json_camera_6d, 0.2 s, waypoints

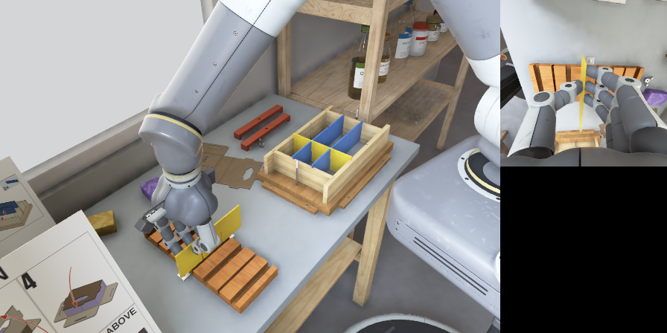R -111 146 740, -1 74 67, -75 -45 48, 0, tips 0 -12 175, 30 10 178, 0 10 178, -30 10 178. Camera 675, -6 -78 -62
{"arm": {"position": [-0.111, 0.146, 0.740], "rotation": [-0.657, 0.503, -0.562, -0.754, -0.448, 0.481], "gripper": 0.000, "thumb": [0.000, -0.012, 0.175], "index": [0.030, 0.010, 0.178], "middle": [0.000, 0.010, 0.178], "ring": [-0.030, 0.010, 0.178]}}

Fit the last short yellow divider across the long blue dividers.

{"arm": {"position": [-0.114, 0.118, 0.719], "rotation": [-0.664, 0.500, -0.557, -0.748, -0.452, 0.486], "gripper": 0.000, "thumb": [0.000, 0.005, 0.167], "index": [0.030, 0.002, 0.175], "middle": [0.000, 0.001, 0.174], "ring": [-0.030, 0.000, 0.174]}}
